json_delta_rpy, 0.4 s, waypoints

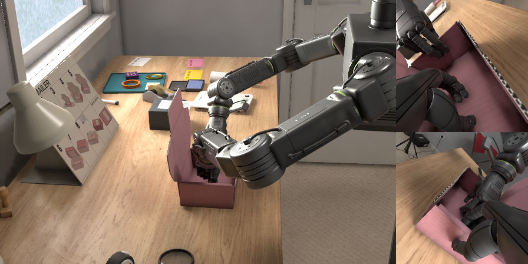R 468 -99 799, 3 6 -100, -2 100 6, 5, tips 13 31 103, 20 48 105, 5 48 104, -9 36 46, -19 35 43. L 466 28 766, -1 9 -100, -21 97 9, 28, tips 12 -19 104, 20 -59 105, 5 -60 105, -8 -34 56, -18 -33 50. Base. Camera 227 1391 1590, 18 -89 -43, -98 -19 -2

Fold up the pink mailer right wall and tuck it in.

{"right": {"position": {"x": 1.6, "y": -0.1, "z": -0.5}, "rotation": {"roll": -0.3, "pitch": 0.5, "yaw": -0.3}, "grip": 0.12, "thumb": {"thumb_x": 0.1, "thumb_y": -2.5, "thumb_z": 0.3}, "index": {"index_x": 0.0, "index_y": 1.7, "index_z": 0.0}, "middle": {"middle_x": 0.1, "middle_y": 1.6, "middle_z": 0.1}, "ring": {"ring_x": 0.3, "ring_y": -0.4, "ring_z": 0.5}, "little": {"little_x": 0.5, "little_y": 0.0, "little_z": 0.0}}, "left": {"position": {"x": -3.0, "y": 8.7, "z": 53.3}, "rotation": {"roll": 1.4, "pitch": 0.7, "yaw": 1.4}, "grip": 0.47, "thumb": {"thumb_x": -0.1, "thumb_y": -0.1, "thumb_z": 0.0}, "index": {"index_x": 2.3, "index_y": -15.1, "index_z": 1.4}, "middle": {"middle_x": -0.2, "middle_y": -0.3, "middle_z": 1.1}, "ring": {"ring_x": -0.1, "ring_y": 0.0, "ring_z": -0.7}, "little": {"little_x": 0.2, "little_y": 0.0, "little_z": 0.1}}, "base": {"forward": 0.1, "left": -0.1, "turn_left": 0.0}}
